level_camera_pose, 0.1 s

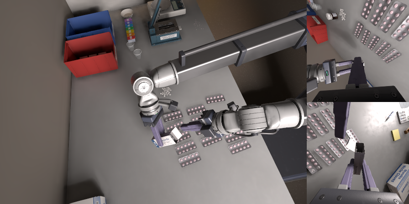R -49 695 240, 18 87 -46, -37 -37 -85, 21. L 35 655 269, -67 71 22, 53 67 -51, 0. Camera 790, -10 86 50, 99 12 0
R488674310518587454463463415021 L509664317433571522553567449000

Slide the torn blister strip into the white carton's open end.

R488674310518587454463463415019 L505667318438576518560561448001
